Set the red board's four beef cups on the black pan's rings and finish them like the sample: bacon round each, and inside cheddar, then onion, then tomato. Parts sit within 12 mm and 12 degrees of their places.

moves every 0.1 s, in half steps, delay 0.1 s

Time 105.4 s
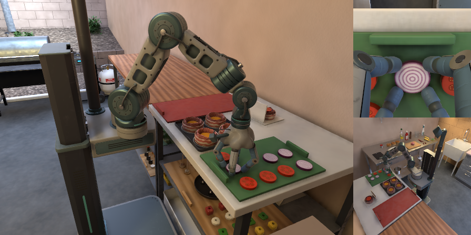C526 R553621412500600500538500593047t500467657i534500657m500533657r467500657e496513426

R500500500t500504498i493500498m500493498r506500498
R500484500t500505499i492500498m500492498r508500498
R498466505t500505498i491500497
R489448529
R480444556m500491497
R472460582
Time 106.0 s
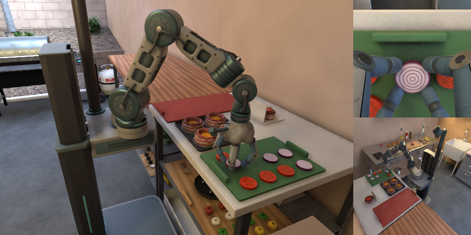C526 R551614416500600500538500593047t500467657i533500657m500533657r468500657e490509429

R464482600
R462494607
R460498608
R460500608
R460502608
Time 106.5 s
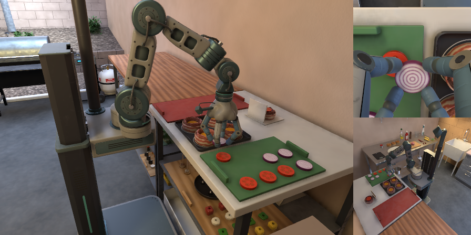C526 R541610442500600499538501593047t500467656i533500657m500533657r468500657e480505438

R463502609
R463500609
R460500608
R460500608
R463502605
